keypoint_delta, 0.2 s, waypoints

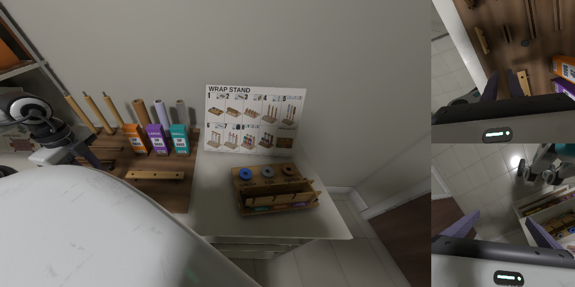R 474 215 -75, 0 100 0, -83 0 56, 128. L -397 420 267, 1 100 0, 19 0 98, 26. Base. Head 34 45. Camera 526, 0 71 71, 100 0 0

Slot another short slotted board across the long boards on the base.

R500500500 L450504487494500501502500499 B500500500
